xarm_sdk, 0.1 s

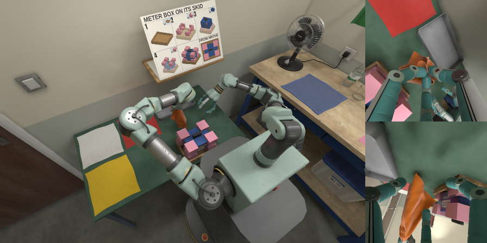R 545 -125 104, 1 69 -72, -98 14 12, 80, tips 0 -48 147, 41 24 147, -41 24 147. L 546 79 235, 49 0 -87, 87 -1 49, 2, tips 0 12 145, 6 -3 143, -7 -3 143. Base. Camera -51 368 993, 51 -29 -81, -50 -87 0
right.set_servo_cartesian([545.5, -124.8, 104.2, 170.4, 42.9, -104.9])
right.set_gripper_position(477)
right.move_thumb(0.0, -48.1, 146.6)
right.move_index(41.4, 24.0, 146.6)
right.move_middle(-41.2, 23.9, 146.8)
left.set_servo_cartesian([546.0, 78.8, 234.7, 150.8, 0.0, 89.6])
left.set_gripper_position(11)
left.move_thumb(0.0, 11.7, 144.7)
left.move_index(6.0, -3.3, 142.8)
left.move_middle(-7.3, -3.4, 143.1)
base.move(0.0, 0.0, 0.0)

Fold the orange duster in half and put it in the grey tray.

right.set_servo_cartesian([545.8, -125.8, 105.4, 170.2, 44.3, -104.2])
right.move_thumb(0.0, -48.2, 146.6)
right.move_index(41.7, 24.0, 146.7)
right.move_middle(-41.2, 23.6, 146.4)
left.set_servo_cartesian([546.6, 79.3, 239.5, 150.0, 0.0, 89.7])
left.set_gripper_position(103)
left.move_thumb(0.0, -9.5, 131.9)
left.move_index(-17.7, 9.5, 122.9)
left.move_middle(17.4, 10.2, 123.2)
base.move(0.0, 0.1, 0.0)
